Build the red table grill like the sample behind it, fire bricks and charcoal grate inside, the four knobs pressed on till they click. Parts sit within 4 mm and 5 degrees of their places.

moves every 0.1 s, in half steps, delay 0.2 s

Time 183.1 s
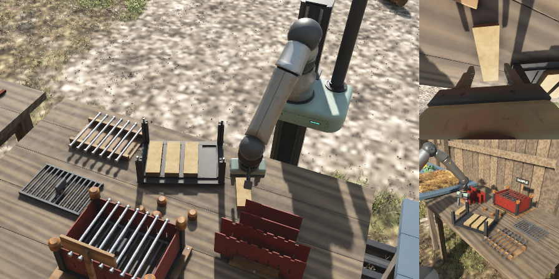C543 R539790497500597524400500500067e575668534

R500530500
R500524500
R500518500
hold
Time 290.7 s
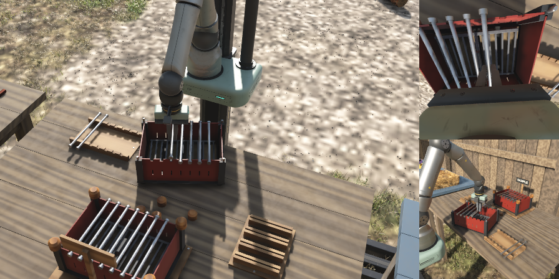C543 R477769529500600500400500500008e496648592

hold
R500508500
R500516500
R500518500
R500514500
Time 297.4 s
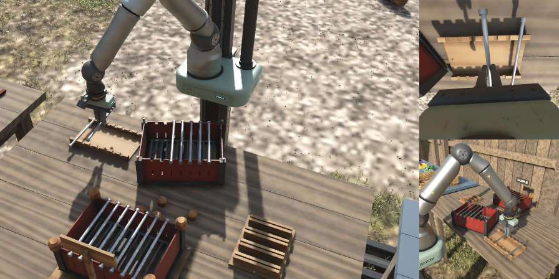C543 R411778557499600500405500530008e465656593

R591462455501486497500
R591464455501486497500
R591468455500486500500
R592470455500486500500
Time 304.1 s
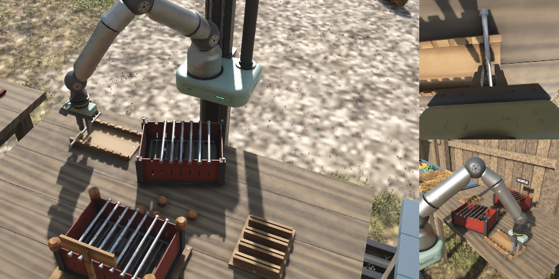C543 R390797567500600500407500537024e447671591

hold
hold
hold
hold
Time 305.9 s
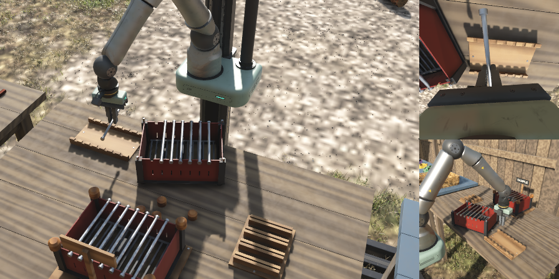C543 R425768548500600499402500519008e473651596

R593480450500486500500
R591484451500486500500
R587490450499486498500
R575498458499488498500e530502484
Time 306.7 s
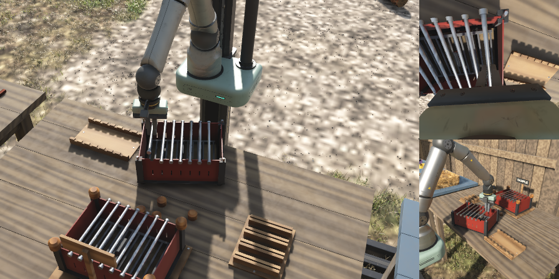C543 R460764529499600500400499500008e490648593

R500518500
hold
hold
hold
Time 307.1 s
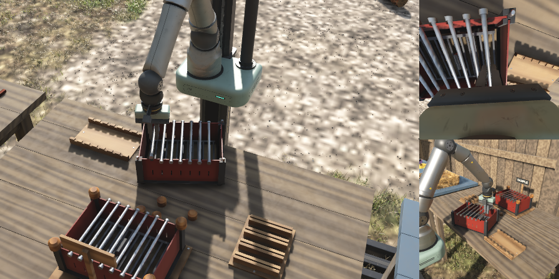C543 R461769529500600500400500500008e490650591

hold
R499508498
R500516500
R500518500
R500516500
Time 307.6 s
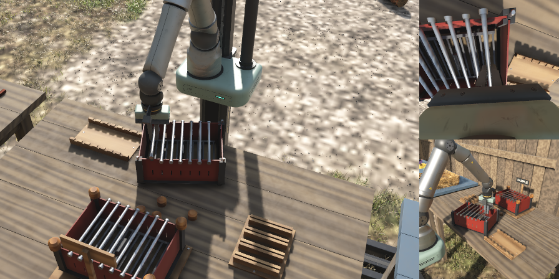C543 R461769529500600499400500500008e490650590

R500514500
R500512500
R500506500
hold
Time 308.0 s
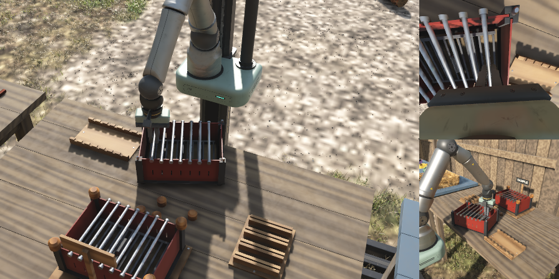C543 R461773529500600500400500500008e489652588

hold
R500500500500500500512
hold
hold
hold
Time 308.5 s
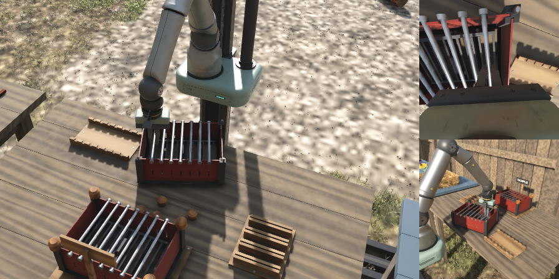C543 R461774529500600499400500500018e489652587

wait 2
R500480500
R500458500
R503452489
R506460473502500499530
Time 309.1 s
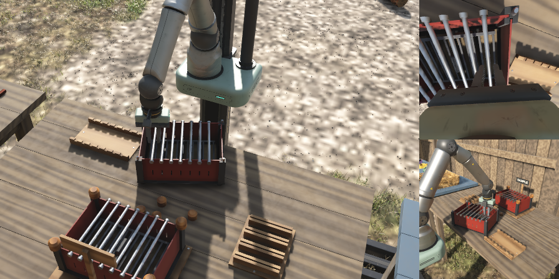C543 R461771529500600499400500500020e489651588

R510476442506500500500
R517492417508500499500
R520506401508500499500
R521514398506500500500
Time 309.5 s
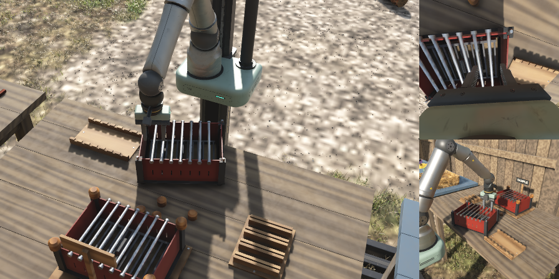C543 R462764520500600502400500500050e491651588

R520524401506500500500
R519534403506500500500
R516552415506500500500
R514566428504500501500
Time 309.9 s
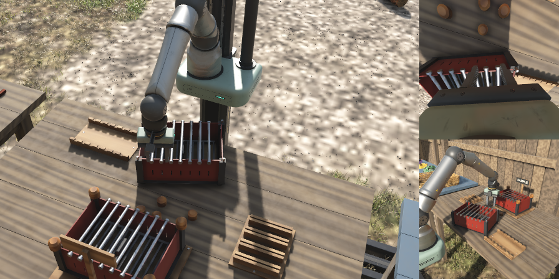C543 R467768498500600508400500500050e491665572

R510574448
R505570469500500500500
R502554487
R501538496500500500500
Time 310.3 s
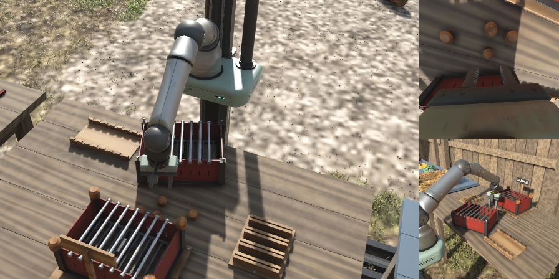C543 R470782484500599512400500500050e491684557

R500518500
hold
R500500500
hold
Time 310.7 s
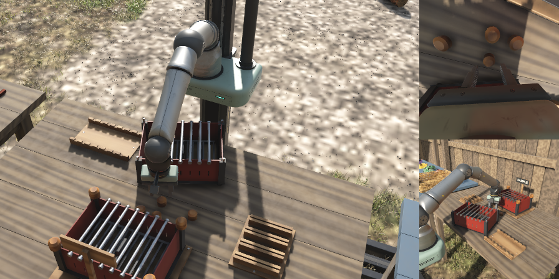C543 R470789483500599512400500500050e490691554

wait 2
R499514498
R499530498
R499538498
R500536500
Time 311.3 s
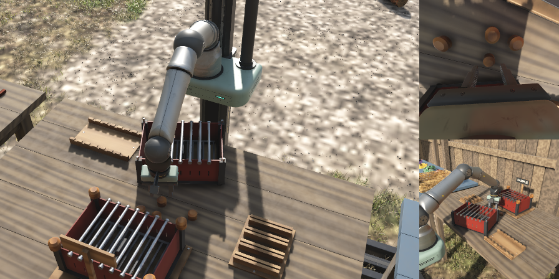C543 R470790482500599512400500500050e490691554

R500530500
R500522500
R500510500
hold
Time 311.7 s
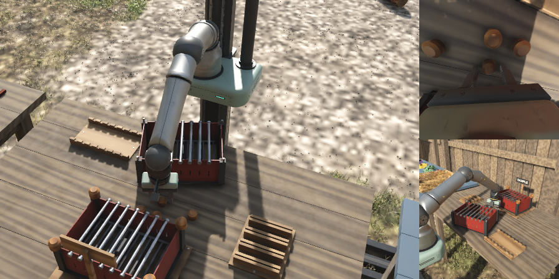C543 R470798482500599512400500500050e490696552

hold
R500500500500500500460
R500500500500500500460
R500500500500500500460
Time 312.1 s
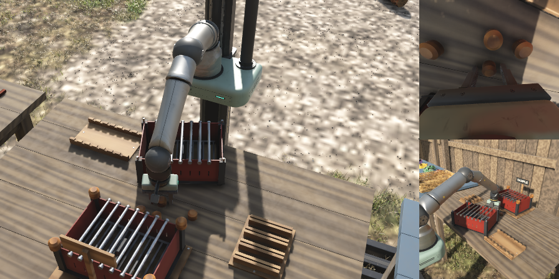C543 R470799482500599512400500500050e489697552

R500500500500500500490
R500500500500500500490
R500500500500500500490
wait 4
R500480500
R501456502
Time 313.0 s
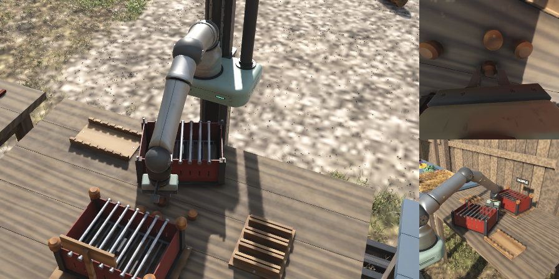C543 R470799482500599512400500500031e489697552

R499430504
R496414512
R491406524
R490408539
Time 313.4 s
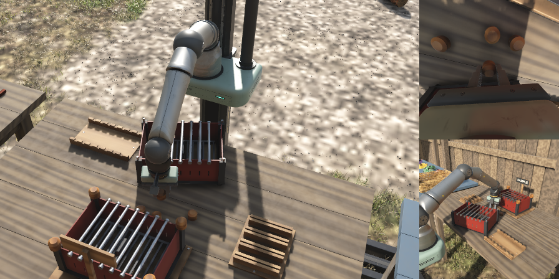C543 R470788483500599512400500500031e490691554

R486418553
R480428568e506424555
R476444580
R474458587
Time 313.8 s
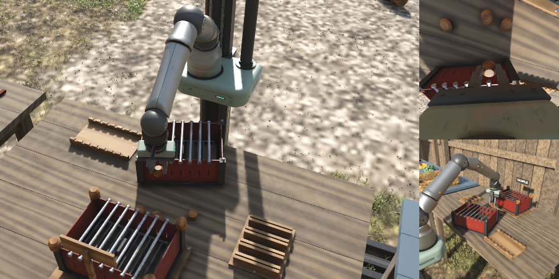C543 R467769493500599511400500500031e490675563

R472472594
R473482595
R473488597
R471494598
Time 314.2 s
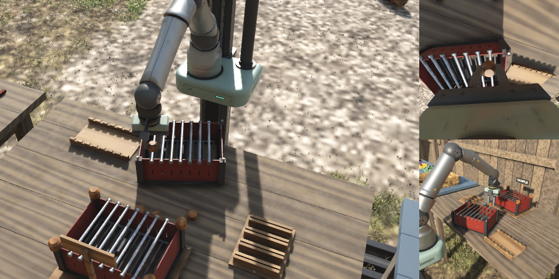C543 R461760512500599512400500500031e490660577

R471496598
R471498596
R473498591
R475500584
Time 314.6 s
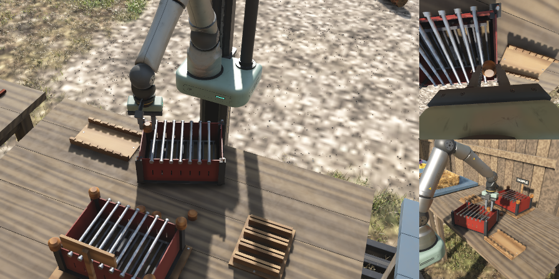C543 R455759534500599512400500500031e489650591

R480502568
R487504551
R492508528
R496514512
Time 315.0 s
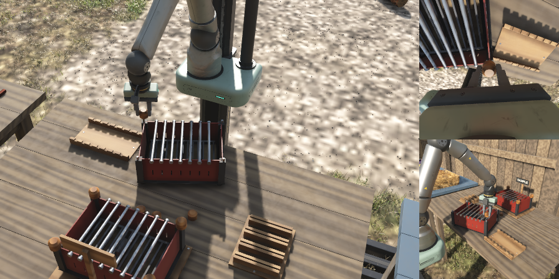C543 R450759551500599512400500500031e489644602

R499518503
R500516500
R500510500
hold
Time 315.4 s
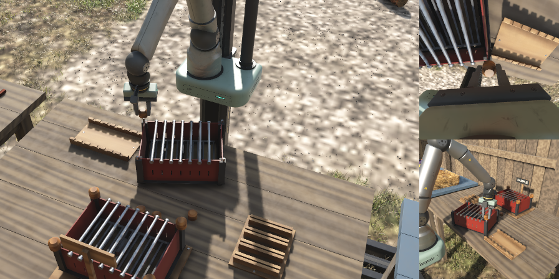C543 R449762553500599512400500500031e488644602

hold
hold
R499508498
R499516498
R500518500
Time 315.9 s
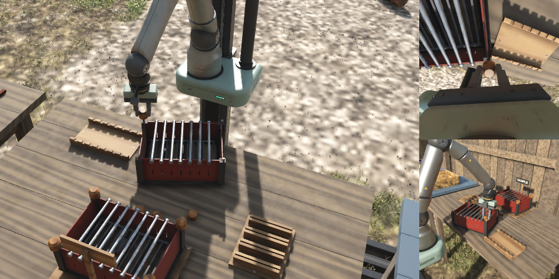C543 R449763553500599512400500500031e488645602

R500516500
R500516500
R500518500
R500518500
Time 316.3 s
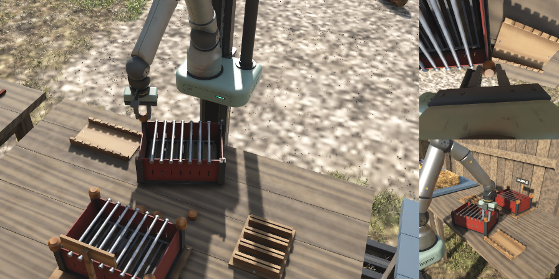C543 R449767553500599512400500500031e487646599

R500520500
R500520500
R500516500
hold
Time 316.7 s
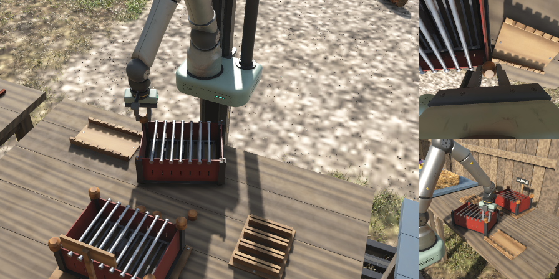C543 R449769553500599512400500500031e486646598

hold
R500504500
R500498500
R500496500
hold
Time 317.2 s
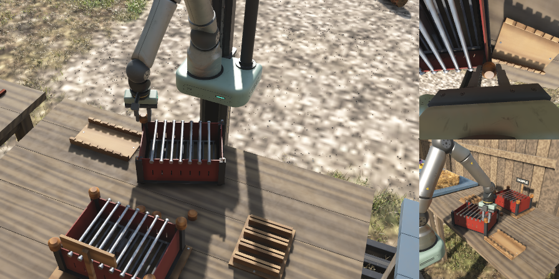C543 R449769553500599512400500500031e486647598

hold
R500496500500500500513
hold
hold
hold
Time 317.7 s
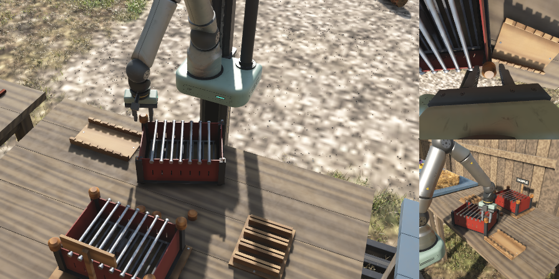C543 R449769553500599512400500500044e486646598

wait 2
R500480500
R500458500
R501450496
R501458483500502500500
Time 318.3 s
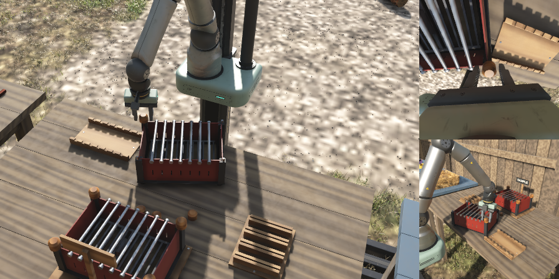C543 R449767553500599512400500500044e487646599

R502472455498504501500
R503488427496508501506
R505500406496508501500
R505508395496510499500
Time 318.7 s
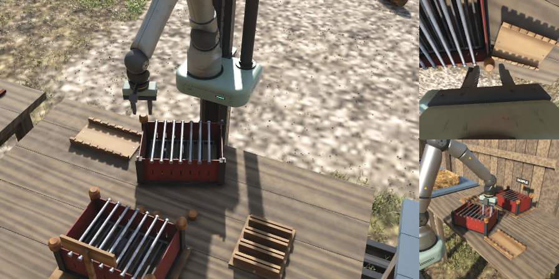C543 R449758549500599511400500501044e488644602

R505514393496510499500
R505518393494510502500
R507518394494510502500e501550432
R507520394494510500500e501556432
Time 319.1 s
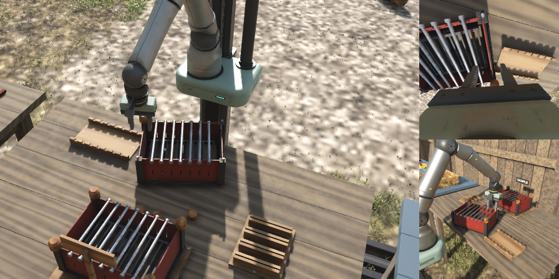C543 R450759527500600509400500509050e487652589

R505524395494510500500
R503528396494508502500
R504536398494508502500
R505544401496510499500
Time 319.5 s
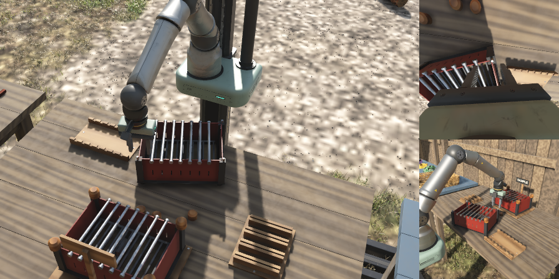C543 R452764503500600505401499516050e486664574

R504554410496510499500
R503564419494508502500
R503568440
R502566461497504499500
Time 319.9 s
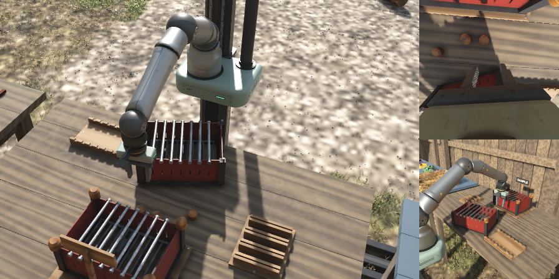C543 R453773482500600502403500523050e484683560

R499552479497502499500
R497538492
R499518498
hold
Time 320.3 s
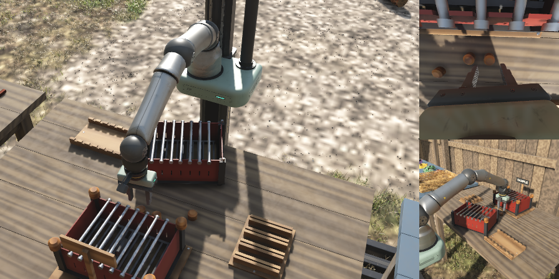C543 R453787472500600501403500526050e482699553

hold
hold
R498516501
R498530501
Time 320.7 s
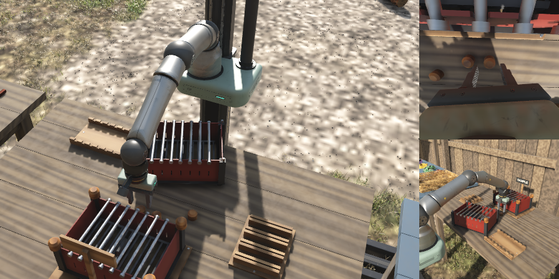C543 R453789472500600500403500526050e482700552

R500538500
R499536498
R500532500
R500522500
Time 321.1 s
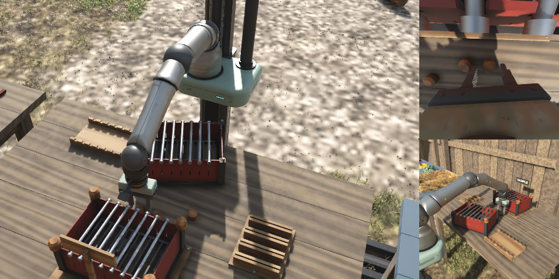C543 R453795472500600500403500526050e482703551

R500508500
hold
R498500501500500500460
R500500500500500500460
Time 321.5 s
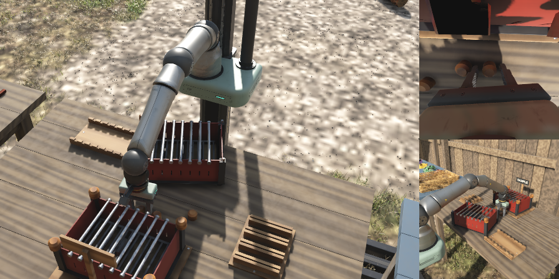C543 R453799472500600500403500526050e482706551

R500500500500500500467
hold
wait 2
R500480500
R501454502
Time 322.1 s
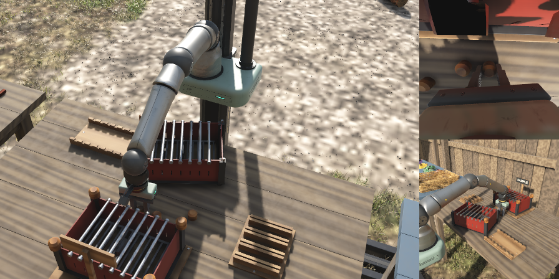C543 R453799472500600500403500526031e481706551

R499428509
R497412518
R494406534
R494412551
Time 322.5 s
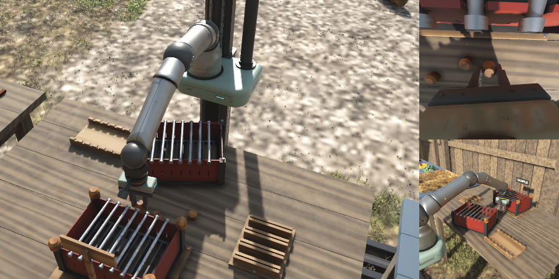C543 R453790473500600500403500526031e482699552

R493422568
R492434577
R489446582
R490456579
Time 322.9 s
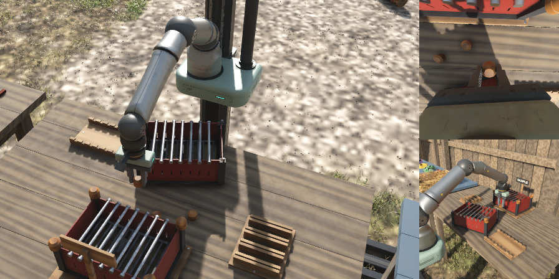C543 R452771483500600500403500526031e484680562

R493468568
R494478551
R495496529
R498510513
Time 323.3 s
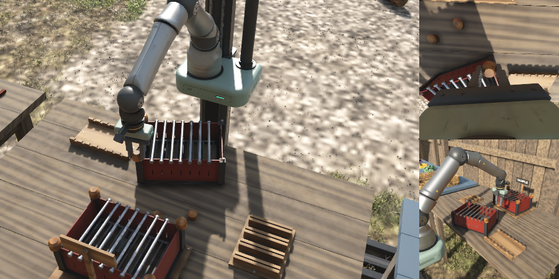C543 R450761500500600499403500526031e485664574

R501516502
R500516500e506506492
R500510500
hold
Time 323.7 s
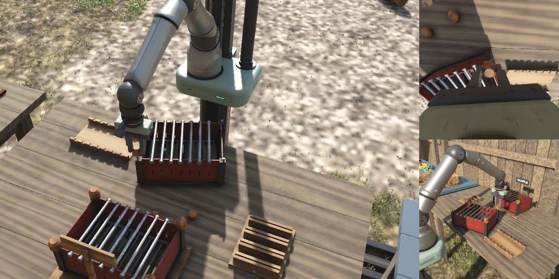C543 R449762504500600500403500526031e485662576

hold
hold
hold
R502500499
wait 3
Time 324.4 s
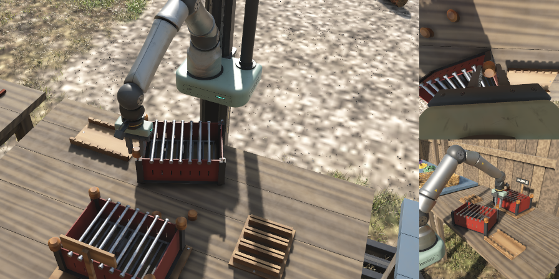C543 R449763504500600500403500526031e486663575

R500508500
R502516499
R501518497
R500516500
R500518500
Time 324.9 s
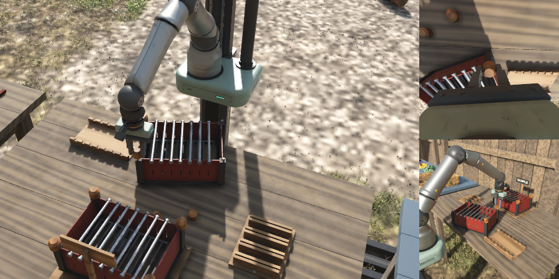C543 R449765504500600500403500526031e485663575

R502522499
R502520499
R502520499
R502522499
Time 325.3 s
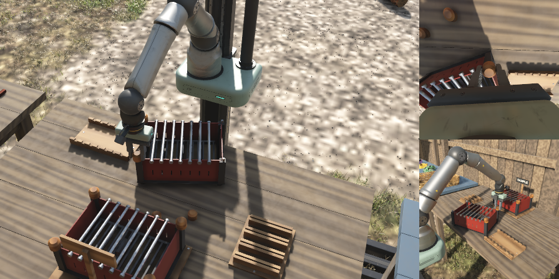C543 R449768504500600500403500526031e485664574

hold
hold
R502506499
R502498499
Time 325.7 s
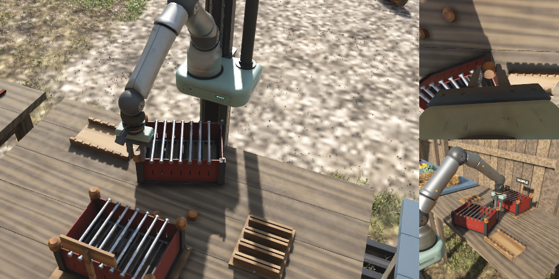C543 R449769504500600500403500526031e485665573

R502496499
hold
hold
hold
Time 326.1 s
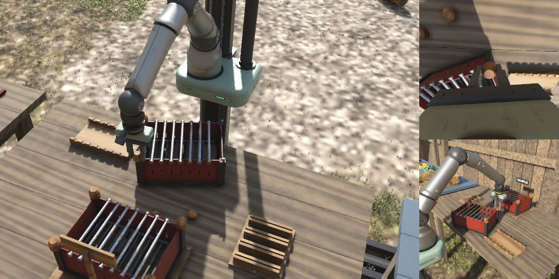C543 R449769504500600500403500526031e485665574

R502484499
R502472499
R502474499
R500482500
R498490501
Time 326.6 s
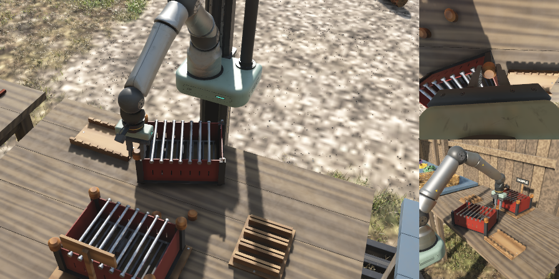C543 R449766504500600500403500525031e485663575

hold
hold
hold
hold
R499510498
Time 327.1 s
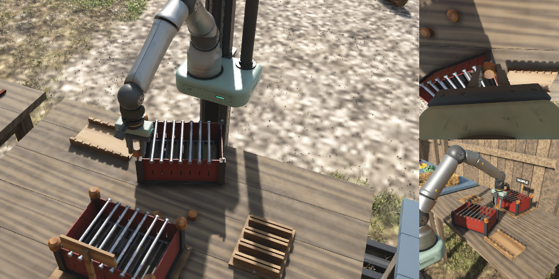C543 R449763504500600500403500526031e485663575

R497520499
R497522499
R500518500
R501516502
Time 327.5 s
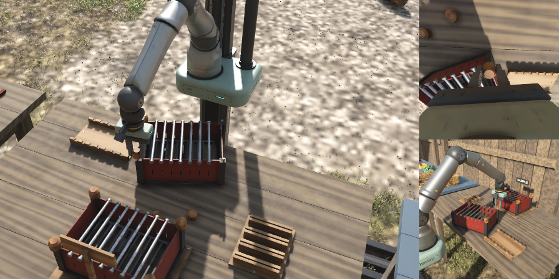C543 R449766504500600500403500526031e485664575

R500518500
R500510500
hold
hold
